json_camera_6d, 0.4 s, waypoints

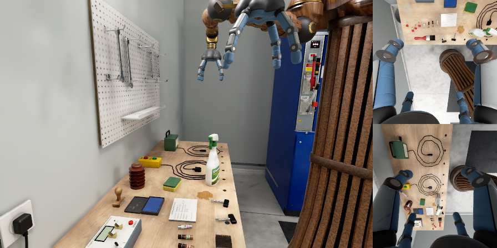R 162 -308 1314, -1 98 19, 59 16 -79, 163, tips 0 -88 186, 98 0 182, 0 95 183, -98 0 182. L 195 -177 555, -1 98 20, -59 -16 79, 195, tips 0 110 179, 110 0 179, 0 -110 179, -110 0 179. Camera 519, 1 -98 -20
{"right": {"position": [0.162, -0.308, 1.314], "rotation": [0.804, -0.110, 0.584, 0.595, 0.161, -0.788], "gripper": 0.163, "thumb": [0.000, -0.088, 0.186], "index": [0.098, 0.000, 0.182], "middle": [0.000, 0.095, 0.183], "ring": [-0.098, 0.000, 0.182]}, "left": {"position": [0.195, -0.177, 0.555], "rotation": [-0.804, 0.111, -0.584, -0.595, -0.161, 0.788], "gripper": 0.195, "thumb": [0.000, 0.110, 0.179], "index": [0.110, 0.000, 0.179], "middle": [0.000, -0.110, 0.179], "ring": [-0.110, 0.000, 0.179]}}

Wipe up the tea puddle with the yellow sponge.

{"right": {"position": [0.162, -0.309, 1.313], "rotation": [0.804, -0.109, 0.585, 0.595, 0.162, -0.787], "gripper": 0.106, "thumb": [0.000, -0.050, 0.187], "index": [0.090, 0.000, 0.182], "middle": [0.000, 0.071, 0.186], "ring": [-0.090, 0.000, 0.182]}, "left": {"position": [0.195, -0.177, 0.555], "rotation": [-0.804, 0.110, -0.585, -0.595, -0.162, 0.787], "gripper": 0.195, "thumb": [0.000, 0.110, 0.179], "index": [0.110, 0.000, 0.179], "middle": [0.000, -0.110, 0.179], "ring": [-0.110, 0.000, 0.179]}}
